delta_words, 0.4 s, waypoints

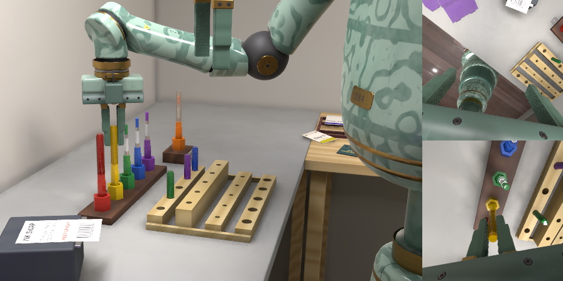R -180 303 1061, 0 100 0, 97 0 23, 13. L 1 99 768, 0 100 0, -21 0 98, 110. Base. Camera 1238, 0 28 96, 100 -2 0

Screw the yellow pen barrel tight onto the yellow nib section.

R down 1 cw 19 close 4 L right 0 B500500500
